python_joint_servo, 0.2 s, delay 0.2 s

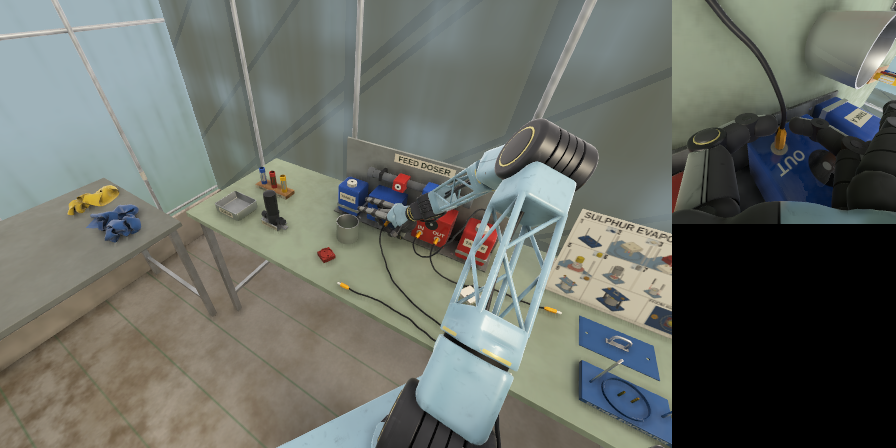R joints 59 53 28 98 47 20 -123, 775 -366 906, 61 24 -75, 59 49 64, 13, tips 0 -20 158, 30 124 157, 0 16 160, -30 124 157. Torso joints 545. Base. Head -23 41. Camera 18 170 1704, 70 -30 -65, -39 -92 0
arm.servo_j([1.022, 0.930, 0.492, 1.703, 0.827, 0.350, -2.148])
arm.gripper.move(0.013)
arm.move_thumb(0.000, -0.020, 0.158)
arm.move_index(0.030, 0.124, 0.157)
arm.move_middle(0.000, 0.016, 0.160)
arm.move_ring(-0.030, 0.124, 0.157)
torso.move(0.545)
base.move(0.000, 0.000, 0.000)
head.move(-0.403, 0.713)

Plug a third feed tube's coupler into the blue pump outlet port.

arm.servo_j([1.026, 0.937, 0.487, 1.680, 0.819, 0.374, -2.140])
arm.gripper.move(0.003)
arm.move_thumb(0.000, -0.019, 0.157)
arm.move_index(0.030, 0.125, 0.157)
arm.move_middle(0.000, 0.008, 0.160)
arm.move_ring(-0.030, 0.125, 0.157)
